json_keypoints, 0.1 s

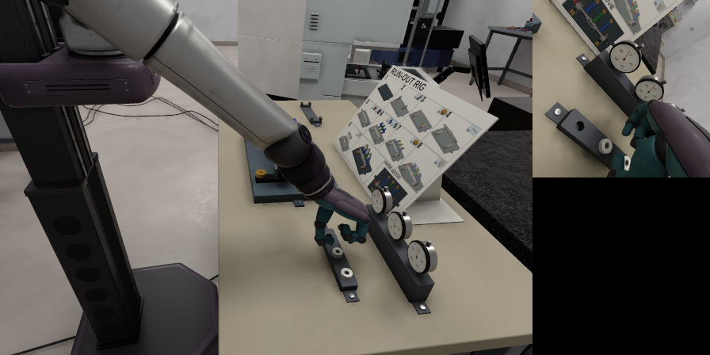R 487 -366 906, -2 -26 -97, 100 -8 0, 14, tips 17 26 106, 17 68 107, 6 43 74, -10 40 66, -22 39 59. Base. Camera 241 -740 1331, 20 81 -55, 98 -22 4
{"arm": {"points": [489.4, -334.9, 1021.6, 469.8, -364.2, 905.6, 503.9, -367.1, 905.6], "thumb": [17.0, 26.3, 106.1], "index": [17.2, 67.6, 107.5], "middle": [6.1, 43.4, 73.7], "ring": [-9.5, 39.7, 66.3], "little": [-21.6, 38.6, 59.3]}, "base": [0.0, 0.0, 0.000]}

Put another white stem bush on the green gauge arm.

{"arm": {"points": [489.7, -334.7, 1017.1, 469.9, -364.0, 901.1, 504.4, -366.9, 901.1], "thumb": [16.9, 26.2, 106.1], "index": [17.0, 67.6, 107.3], "middle": [6.1, 43.5, 73.2], "ring": [-9.5, 39.7, 66.4], "little": [-21.2, 38.6, 58.9]}}
